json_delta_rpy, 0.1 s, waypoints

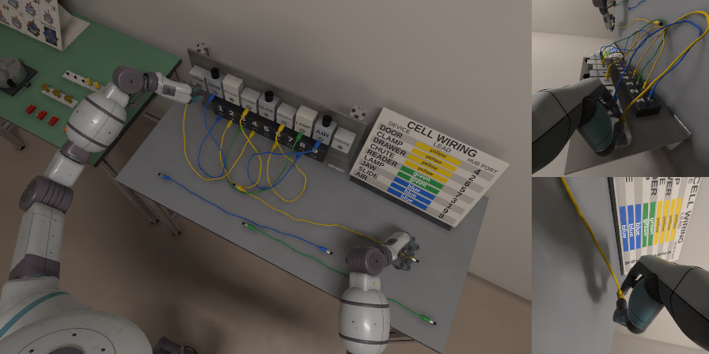R 766 -550 46, 4 -79 -62, 100 -1 7, 1, tips 24 43 132, 27 73 135, 8 55 79. L 935 387 216, 79 -1 -62, 1 100 0, 2, tips 23 -43 133, 27 -74 136, 9 -56 78. Base. Camera 300 -236 1279, 37 20 -91, 46 -89 0

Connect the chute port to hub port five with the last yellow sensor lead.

{"right": {"position": {"x": -1.1, "y": -6.3, "z": 1.4}, "rotation": {"roll": 0.0, "pitch": -0.1, "yaw": 0.0}, "grip": 0.00, "thumb": {"thumb_x": 0.8, "thumb_y": 4.5, "thumb_z": -2.1}, "index": {"index_x": 1.0, "index_y": -5.7, "index_z": -2.4}, "middle": {"middle_x": 0.0, "middle_y": 0.0, "middle_z": -0.1}}, "left": {"position": {"x": -20.0, "y": -0.2, "z": 9.0}, "rotation": {"roll": 0.0, "pitch": -0.1, "yaw": -0.1}, "thumb": {"thumb_x": 0.2, "thumb_y": 0.1, "thumb_z": -0.2}, "index": {"index_x": 0.1, "index_y": -0.1, "index_z": -0.2}, "middle": {"middle_x": 0.0, "middle_y": 0.8, "middle_z": 0.8}}, "base": {"forward": 0.2, "left": -0.1, "turn_left": 0.0}}
